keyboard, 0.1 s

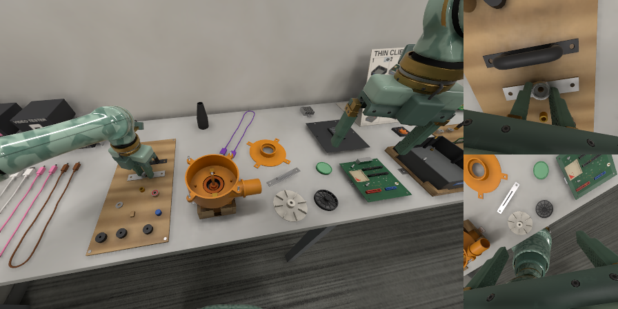R 267 234 240, 0 100 0, 99 0 -17, 110. L -288 468 339, -1 100 0, 97 1 -24, 29. Base. Head 0 48. Camera 1291, 0 74 67, 100 0 0

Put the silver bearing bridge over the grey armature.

L> x9
